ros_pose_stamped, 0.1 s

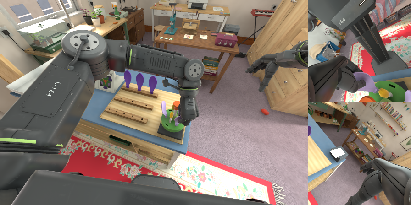R 476 -310 331, 0 0 -100, 100 0 0, 81, tips 13 -10 103, 18 89 104, 3 90 105, -11 90 102, -24 88 86. L 364 -73 187, 7 5 -100, 97 24 8, 0, tips 12 -32 104, 19 -43 105, 4 -43 105, -9 -36 47, -18 -35 43. Base. Head 7 52. Camera 129 7 588, 61 8 -79, 12 -99 0
right_pose: {position: {x: 0.4762, y: -0.3098, z: 0.3313}, orientation: {x: -0.706, y: -0.708, z: 0.000, w: 0.001}}
right_gripper: {position: 0.0806}
right_thumb: {thumb_x: 0.0125, thumb_y: -0.0104, thumb_z: 0.1033}
right_index: {index_x: 0.0178, index_y: 0.0890, index_z: 0.1043}
right_middle: {middle_x: 0.0033, middle_y: 0.0896, middle_z: 0.1053}
right_ring: {ring_x: -0.0106, ring_y: 0.0899, ring_z: 0.1022}
right_little: {little_x: -0.0237, little_y: 0.0878, little_z: 0.0858}
left_pose: {position: {x: 0.3640, y: -0.0731, z: 0.1866}, orientation: {x: 0.615, y: 0.787, z: 0.043, w: 0.013}}
left_gripper: {position: 0.0000}
left_thumb: {thumb_x: 0.0119, thumb_y: -0.0323, thumb_z: 0.1037}
left_index: {index_x: 0.0193, index_y: -0.0432, index_z: 0.1051}
left_middle: {middle_x: 0.0040, middle_y: -0.0426, middle_z: 0.1048}
left_ring: {ring_x: -0.0087, ring_y: -0.0360, ring_z: 0.0469}
left_little: {little_x: -0.0183, little_y: -0.0347, little_z: 0.0427}
base: {forward: 0.0000, left: 0.0000, turn_left: 0.000}
head: {pan: 0.120, tilt: 0.902}

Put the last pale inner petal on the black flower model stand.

right_pose: {position: {x: 0.4762, y: -0.3100, z: 0.3313}, orientation: {x: -0.706, y: -0.708, z: 0.000, w: 0.001}}
left_pose: {position: {x: 0.3639, y: -0.0733, z: 0.1828}, orientation: {x: 0.615, y: 0.787, z: 0.043, w: 0.013}}
left_gripper: {position: 0.0002}
left_thumb: {thumb_x: 0.0124, thumb_y: -0.0473, thumb_z: 0.0978}
left_index: {index_x: 0.0173, index_y: -0.0343, index_z: 0.1012}
left_middle: {middle_x: 0.0042, middle_y: -0.0350, middle_z: 0.1008}
left_ring: {ring_x: -0.0090, ring_y: -0.0355, ring_z: 0.0466}
left_little: {little_x: -0.0179, little_y: -0.0347, little_z: 0.0427}
base: {forward: 0.0000, left: -0.0002, turn_left: 0.000}
